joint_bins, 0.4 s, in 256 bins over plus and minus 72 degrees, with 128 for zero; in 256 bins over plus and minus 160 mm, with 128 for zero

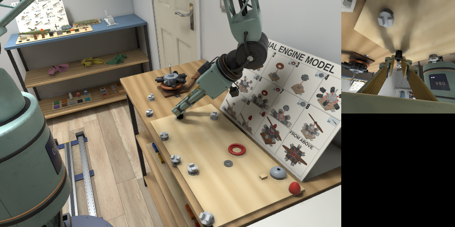R joints 13 55 109 29 59 11, 586 19 854, -47 53 -70, -74 -67 0, 25. Torso joints 166. Camera 292 -753 1353, 26 80 -53, 93 -36 -9

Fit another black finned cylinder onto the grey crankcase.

128 121 134 131 125 127 35 128
